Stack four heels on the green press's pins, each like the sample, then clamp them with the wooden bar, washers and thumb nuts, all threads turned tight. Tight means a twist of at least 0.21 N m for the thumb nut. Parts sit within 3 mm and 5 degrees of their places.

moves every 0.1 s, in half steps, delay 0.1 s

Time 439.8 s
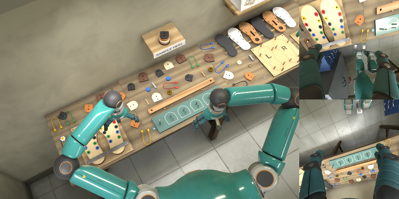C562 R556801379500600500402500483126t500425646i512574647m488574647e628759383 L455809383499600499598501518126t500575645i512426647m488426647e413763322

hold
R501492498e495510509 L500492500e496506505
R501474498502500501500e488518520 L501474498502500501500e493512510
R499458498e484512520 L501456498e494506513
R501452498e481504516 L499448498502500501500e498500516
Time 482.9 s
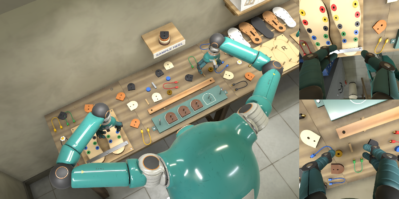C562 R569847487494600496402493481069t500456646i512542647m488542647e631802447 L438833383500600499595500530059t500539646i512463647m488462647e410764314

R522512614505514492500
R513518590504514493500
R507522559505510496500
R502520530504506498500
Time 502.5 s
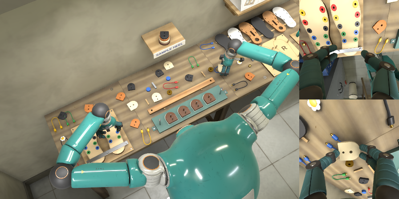C562 R590857488492599510490509401047t500468645i512533646m488533646e651788434 L438833383500600499595500530059t500539646i512463647m488462647e410765314

R493482493499512502500
R480472480496532502500
R467470462493552503500
R453474448492562505500e493492507
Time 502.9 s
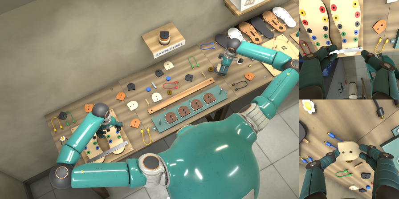C562 R586852483493599509468507406047t500468645i512533646m488533646e651786435 L438833383500600499595500530059t500539646i512463647m488462647e410765314

R445480438492568505500
R442484434492570505500
R441488433492568505500
R439488432492568505500
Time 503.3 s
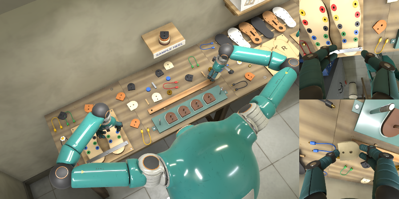C562 R574849469494599508426501433047t500468645i512533646m488533646e647788438 L438833383500600499595500530059t500539646i512463647m488462647e410765314

R437490431492568505500
R437490431492568505500
R439492432492568502500
R439492432492568502500
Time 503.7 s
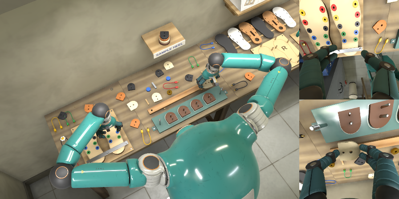C562 R560847454495600506403497478047t500468645i512533646m488533646e637796445 L438833383500600499595500530059t500539646i512463647m488462647e410765314

R437492431493568503500
R439492432493570503500e424530529
R439492432493570503500e421510530
R441494433492570502500e419492529
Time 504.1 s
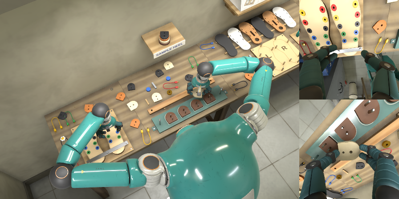C562 R547845439496600505404495529047t500468645i512533646m488533646e620802452 L438833383500600499595500530059t500539646i512463647m488462647e410764314

R442496434493570500500e417492525
R446502439494572501500e419492519
R453508448496570502500e430496512
R466514461496560502500e447508504
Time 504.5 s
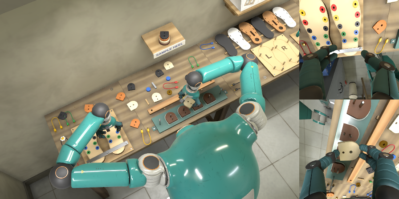C562 R535846426498600503432496573047t500468645i512533646m488533646e603801456 L438833382500600499595500530059t500539646i512463647m488462647e410764314

R477518476496546502500
R490518486497530501500
R496512495499516502500
hold
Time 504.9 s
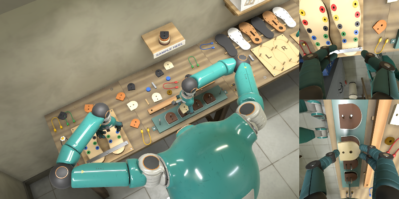C562 R532849423498600503452496588047t500468645i512533646m488533646e598804456 L438833383500600499595500530059t500539646i512463647m488462647e410764314

R500502500500502500500
R500500500
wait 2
R501502503
R500504504503500499500
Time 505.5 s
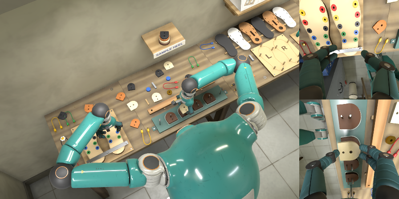C562 R532849423498600503453496588047t500468645i512533646m488533646e598804455 L438833383500600499595500530059t500539646i512463647m488462647e410764314

R498506503
R499504502500500500500
R500504500
R500504500
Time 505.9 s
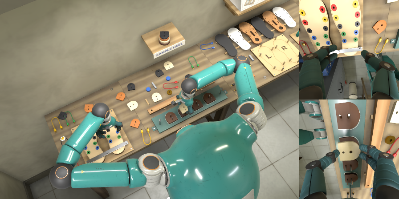C562 R532850423498600504453496588047t500468645i512533646m488533646e598804455 L438833383500600499595500530059t500539646i512463647m488462647e410764314

R501506498
R501508498
R500512500
R500516500
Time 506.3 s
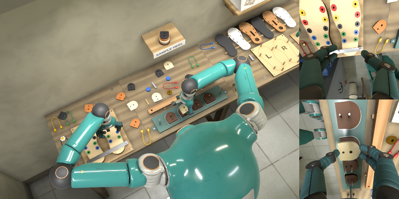C562 R532852423498600504453496588047t500468645i512533646m488533646e599806455 L438833383500600499595500530059t500539646i512463647m488462647e410764314

R500520500
R500522500
R500516500
R500510500t500507499i500494499m500493499
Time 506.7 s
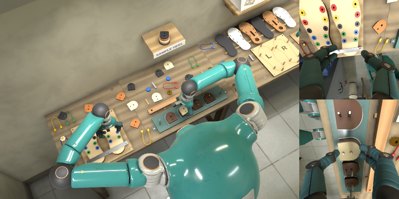C562 R532856423498600504453496588047t500468645i512533646m488533646e599808454 L438833383500600499595500530059t500539646i512463647m488462647e410764314

R500506500t500502500i500498500m500498500
R500504500t500499500i500501500m500501500
R500502500t500498500i500502500m500502500
Rt500497500i500503500m500503500
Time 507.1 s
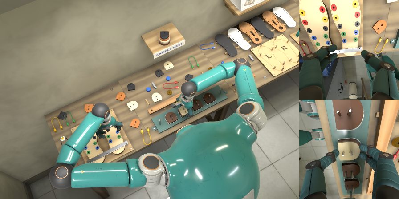C562 R532857423498600504453496588051t500466645i512534647m488534647e599808454 L438833383500600499595500530059t500539646i512463647m488462647e410764314

Ri500503500
Ri500502500
R500498500t500498500i500501500
R500488500
R497472501500502500500t500496500i500503500m500504500
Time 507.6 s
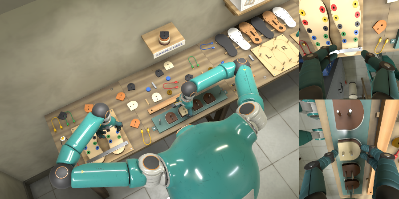C562 R532856423498600503453496588056t500463646i512536647m488536647e599808454 L438833383500600499595500530059t500539646i512463647m488462647e410764314

R487448506500516500500t500496500e479468510
R469436511498534499500m500503500e463442517
R435456520497550501500e439454510
R408488524497560501500e420488498
